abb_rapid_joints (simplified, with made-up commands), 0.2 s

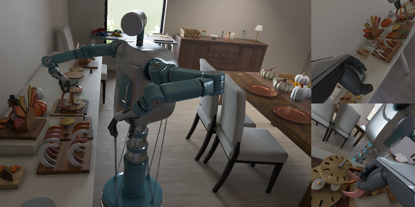R joints 59 62 -65 67 110 -104 -127, 367 -437 167, -6 4 -100, -64 76 7, 8, tips 14 36 125, 24 59 126, 7 59 125. L joints 66 114 -65 119 121 -52 -37, 320 450 343, 0 0 -100, -82 58 0, 42, tips 15 -18 124, 24 -76 126, 7 -75 125. Torso joints 385. Base. Camera 681 1223 907, -49 -76 -43, -86 49 11
T_ROB_R: MoveAbsJ [58.9,62.5,-65.2,66.6,109.8,-104.0,-127.5], v10, fine, tool0;
T_ROB_R: g_MoveTo 7.6;
T_ROB_R: Set_thumb [14.4,36.2,124.6];
T_ROB_R: Set_index [24.0,58.6,125.6];
T_ROB_R: Set_middle [6.6,59.0,125.4];
T_ROB_L: MoveAbsJ [65.8,114.2,-64.7,118.7,121.0,-52.2,-37.0], v10, fine, tool0;
T_ROB_L: g_MoveTo 41.9;
T_ROB_L: Set_thumb [14.8,-18.3,124.5];
T_ROB_L: Set_index [24.3,-75.5,125.8];
T_ROB_L: Set_middle [7.0,-74.9,124.8];
Set_torso [384.6];
Set_base [0.0,0.0,0.0];

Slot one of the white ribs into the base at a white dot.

T_ROB_R: MoveAbsJ [60.3,64.2,-63.6,72.2,111.6,-104.9,-121.7], v150, fine, tool0;
T_ROB_R: g_MoveTo 12.3;
T_ROB_R: Set_thumb [14.5,33.3,124.6];
T_ROB_R: Set_index [24.0,60.3,125.6];
T_ROB_R: Set_middle [6.6,60.6,125.4];
T_ROB_L: MoveAbsJ [65.9,114.2,-64.7,118.7,121.0,-52.2,-37.0], v10, fine, tool0;
T_ROB_L: g_MoveTo 42.7;
T_ROB_L: Set_thumb [15.0,-17.4,124.5];
Set_base [0.0,-0.1,0.0];
